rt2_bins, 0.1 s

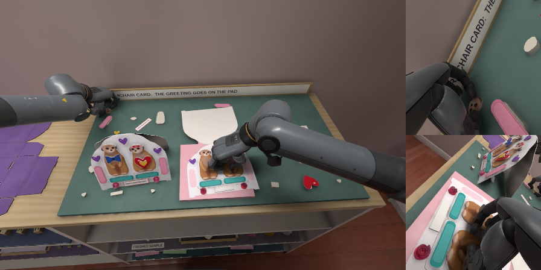R 430 -71 27, 0 -6 -100, 6 100 -6, 7, tips 17 29 108, 25 61 109, 6 44 75, -13 40 67. L 694 369 13, 13 20 -97, -90 43 -3, 10, tips 17 -27 108, 25 -63 109, 6 -45 65, -13 -42 58. Base. Camera 126 -1 554, 63 0 -77, -1 -100 0

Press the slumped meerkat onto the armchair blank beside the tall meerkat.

0 128 128 128 128 128 128 246 128 130 128 127 127 128 128 128 128 128 128 128 128 128 128 128 128 128 255 128 128 128 128 128 128 128 128 128 128 128 128 128 128 128
